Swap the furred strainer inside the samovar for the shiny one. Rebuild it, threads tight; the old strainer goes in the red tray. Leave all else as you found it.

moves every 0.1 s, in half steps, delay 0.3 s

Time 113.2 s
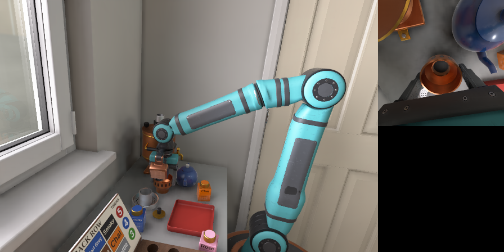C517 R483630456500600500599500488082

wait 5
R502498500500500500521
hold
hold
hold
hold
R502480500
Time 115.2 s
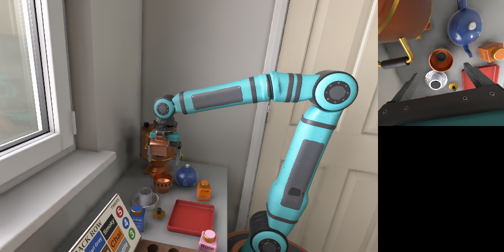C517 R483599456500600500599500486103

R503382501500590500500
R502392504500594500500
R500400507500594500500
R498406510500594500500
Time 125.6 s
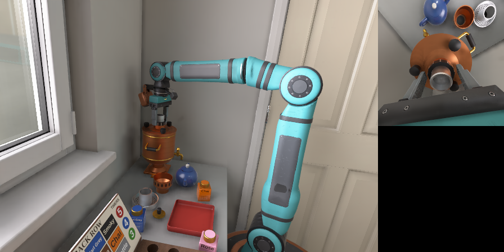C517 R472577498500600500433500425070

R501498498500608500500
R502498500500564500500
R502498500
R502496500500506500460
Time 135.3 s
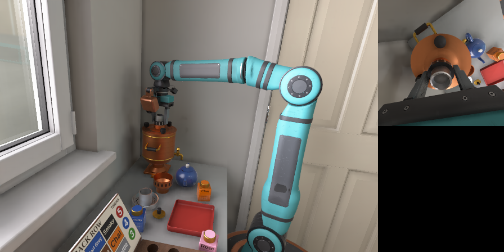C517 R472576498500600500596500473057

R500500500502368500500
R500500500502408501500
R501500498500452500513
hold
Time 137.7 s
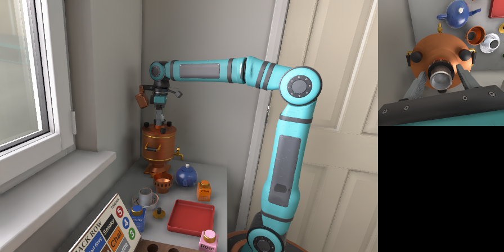C517 R472576498500600500482500402070

R502496499500638500500
R501498498500638500500
R503498499500630500500
R502498500500592500500
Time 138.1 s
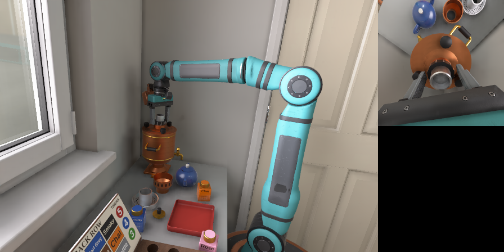C517 R472576498500600500410500457070

hold
hold
R502498498500502500460
R502498498500500500460
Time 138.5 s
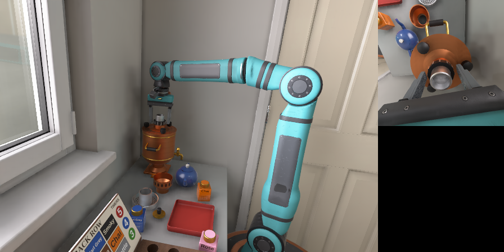C517 R472576498500600500401500514070

R502500498500500500460
R502500500500500500490
R502500500500500500490
R502500500500500500490
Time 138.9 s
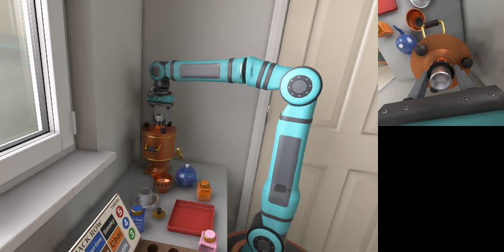C517 R472576498500600500401500517057

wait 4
R502500500500454500500
R502498500500408500500
R500498500500372500500
R500498498500364500500
R501498498500362500500
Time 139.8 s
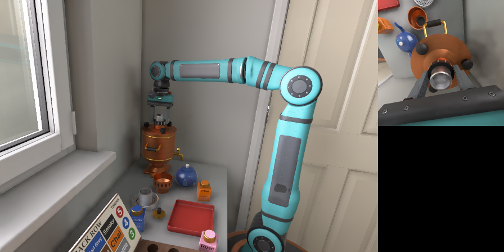C517 R472576498500600500400500495057

R501498498500362500500
R501498498500362500500
R502498499500362500500
R502500499500362500500
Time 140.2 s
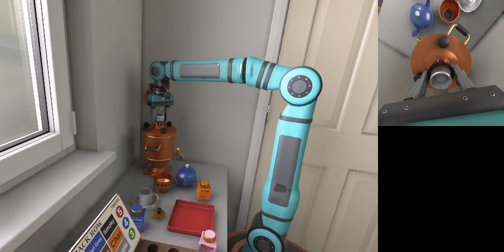C517 R472576498500600500436500423057

R502500499500362500500
R502500500500362500500
R502500500500362500500
R500500500500362500500
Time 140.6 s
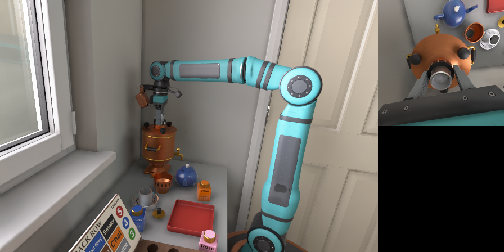C517 R472576498500600500515500401057

R501500498500362500500
R501500499500362500500
R502500499500360500500
R502500499500360500500
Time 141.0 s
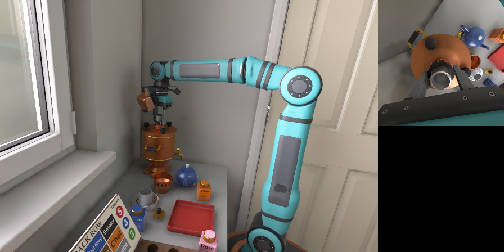C517 R472576498500600500583500444057

R502500500500362500500
R500500500500362500500
R500500500500370500500
R500500500500408500500
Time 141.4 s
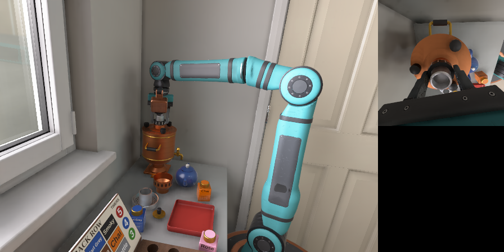C517 R472576498500600500594500535057

R500500500500452500513
hold
hold
hold
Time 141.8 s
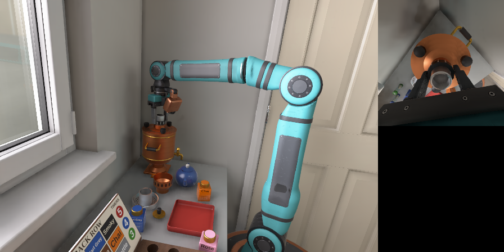C517 R472576498500600500565500576058

R503496497500508500500
R503496497500544500500
R502496499500586500500
R503498500500616500500
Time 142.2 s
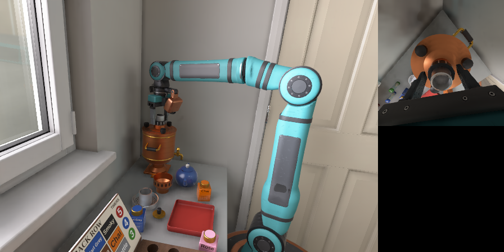C517 R472576498500600500565500576070

R503498500500628500500
R503498499500630500500
R502496499502630501500
R502496500500630502500
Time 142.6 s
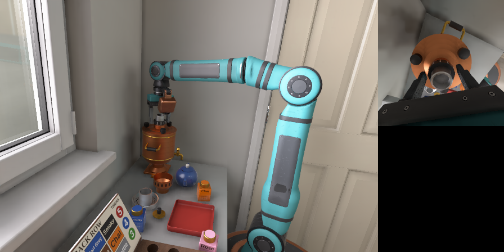C517 R472576498500600500596500527070

R502496500500630502500
R502498499501630502500
R502498499500628500500
R502498499500628500500
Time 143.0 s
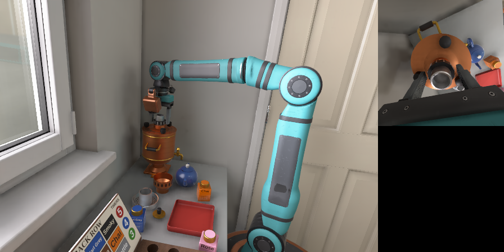C517 R472576498500600500587500450070

R501498498500630500500
R501498498500630500500
R502496499500622500500
R502496500500586502500
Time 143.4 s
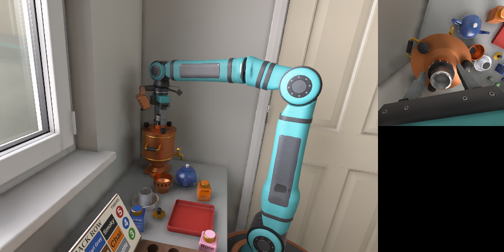C517 R472576498500600500517500401070

hold
hold
R502498499502502499460
R502500499502500499460
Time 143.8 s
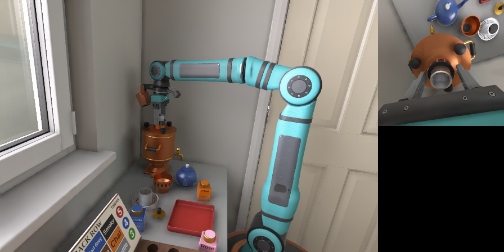C517 R472576498500600500470500405070

R501500497500500500460
R502500499500500500490
R502500499500500500490
R502500499500500500490
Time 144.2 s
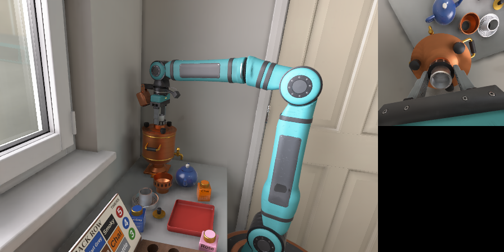C517 R472576498500600500469500405056

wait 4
R502500499500458500500
R502500499500416500500
R502500499500386500500
R502500500500378500500
R502500500500376500500
R502500499500374500500
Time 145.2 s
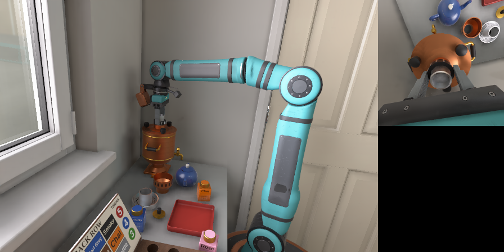C517 R472576498500600500507500400056

R503500499500374500500
R503500500500374500500
R503500500500374500500
R503500501500374500500
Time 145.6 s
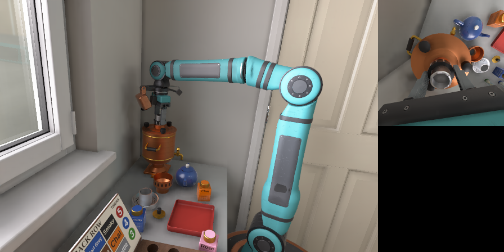C517 R472576498500600500566500425056

R502500499502376499500
R502500500502376500500
R500500500500376500500
R500498500500378500500
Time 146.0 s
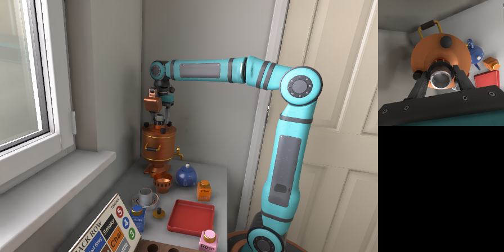C517 R472576498500600500600500490056

R502494501500402500500
R502490501502432501500
R500490500502464501500
hold
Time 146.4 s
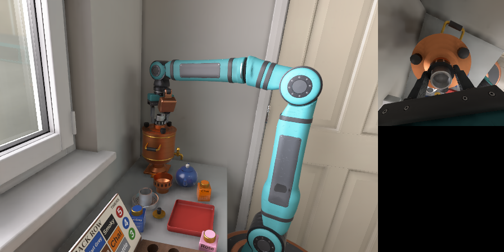C517 R472576498500600500581500559056

R501496499500494500500
hold
hold
R502476499
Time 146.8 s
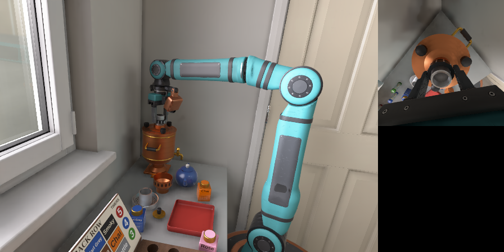C517 R472575498500600500566500575056

R502454499
R502432499500502500500
R503426495500508500500
R506436476500518500500
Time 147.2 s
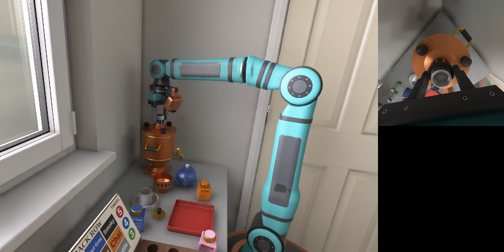C517 R472573498500600500565500576056

R510454454500530500500
R517484421500550500500
R524512398500570500500
R526532387500584500500
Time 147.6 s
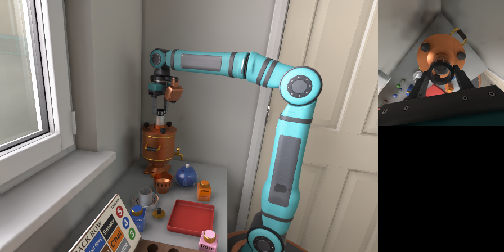C517 R472562496500600500570500571056

R524542389499590502500
R522548398499594502500
R520548403499594502500
R521548408498594502500
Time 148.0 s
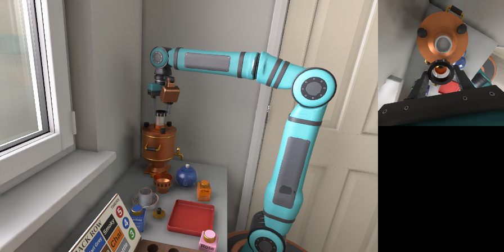C517 R476564479500600501593499536056

R519546412498594502500
R520548417498594500500
R518546421498594501500
R518546422498594501500
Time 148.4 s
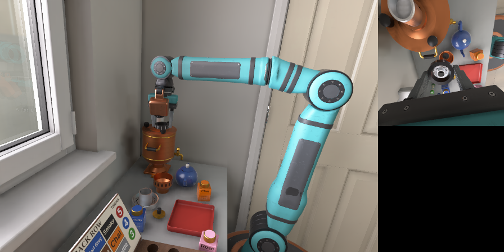C517 R479574460500600501596500473056

R518544423498594501500
R518546425500594500500
R516544426500594500500
R516544426499594502500
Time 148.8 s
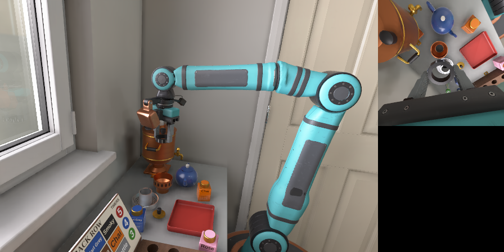C517 R482581448500600500572500431056

R516546426499594502500
R517546426499594502500
R516546426500594500500
R518548424500596500500
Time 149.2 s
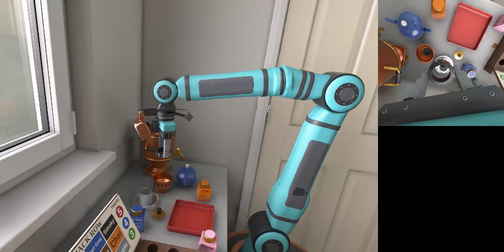C517 R484589435500600500523500403056

R517548423498596500500
R518550421498594501500
R517552420499594503500
R519556417500594500500
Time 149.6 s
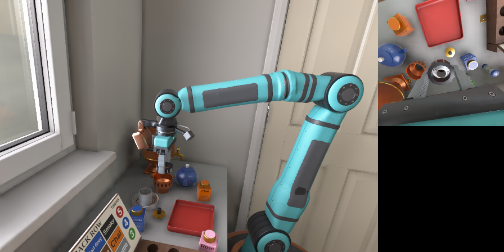C517 R487598422500600501467501406056

R520560415500594500500
R519568413500594500500
R520576410499594502500
R518588411497590501500
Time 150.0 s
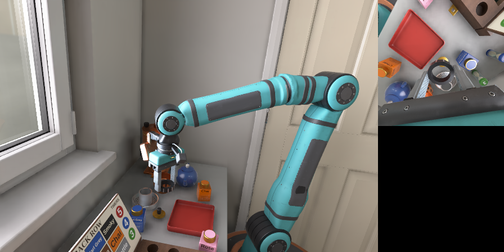C517 R490608408500600501421500439056

R517596419497582501500
R514594443498562500500
R509584468498540500500
R505564488498520500500
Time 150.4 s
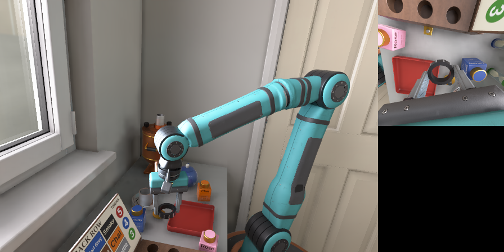C517 R493622393500600501401500490056

R504544496500508500500
R502522500
R502508500
hold
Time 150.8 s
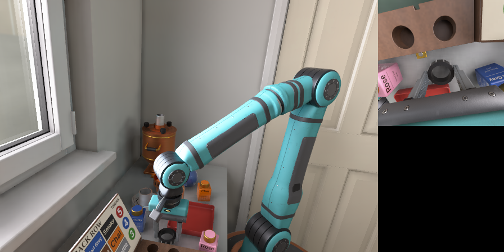C517 R494637387500600500401500514056

hold
R502498500
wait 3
R502498502500500500514
hold
hold
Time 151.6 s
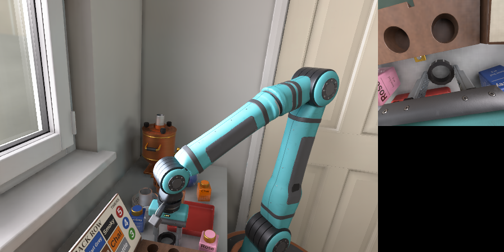C517 R494638387500600500401500514056

hold
R502488500
R500464500500498500500
R499436508500492500500
R493406525500478500500
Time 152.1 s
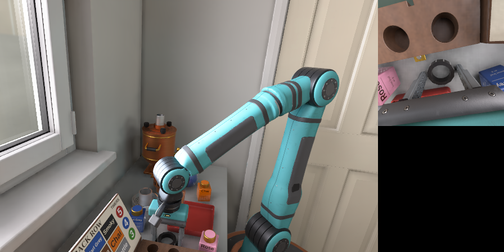C517 R494638387500600500401500514070

R486388548500462500500
R478386572500446500500
R470392593500436500500
R468402606500428500500
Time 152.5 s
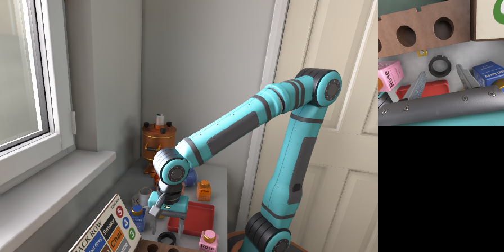C517 R493626389500600500400500506070

R463410616500422500500
R463418620502418501500
R460424624502412501464
R460430627502410501500
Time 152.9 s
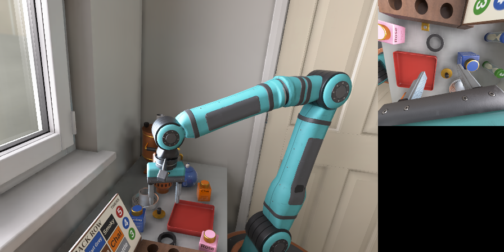C517 R487606408500600499407500462070

R460434625502408501500
R460436624501408501500
R460438626501408502500
R460438625503408501500
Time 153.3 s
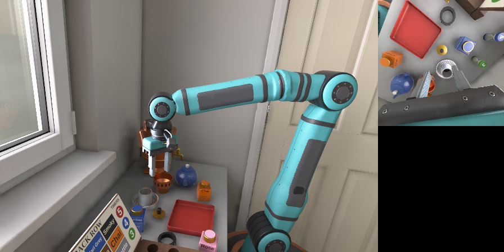C517 R480595427500600499434500425034

R459436627503408501500
R458436627502408500500
R457434628502410500500
R458434630502414500500
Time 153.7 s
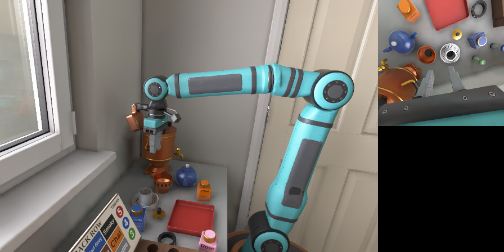C517 R472583451500600500491500400034

R459434631502418500500
R460436630500424500500
R460440627500432500500
R461448620502442501500
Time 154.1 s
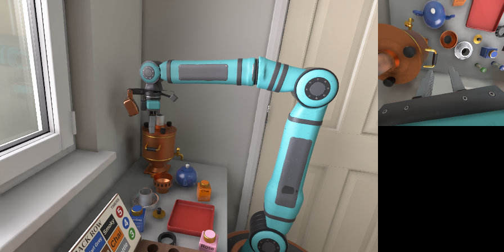C517 R466573471500600500537500407034

R468466604503456500500
R478492575503470500500
R488512545501482499500
R494512521
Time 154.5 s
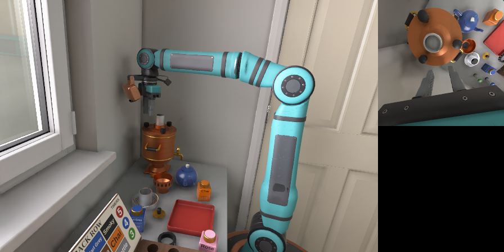C517 R459563492499600499570500429034

hold
hold
hold
R504524499
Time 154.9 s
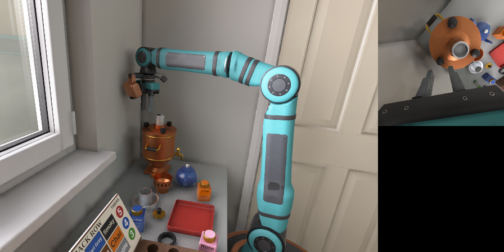C517 R456564500500600500578500437034

R504552499
R503572500
R503576500
R503562500
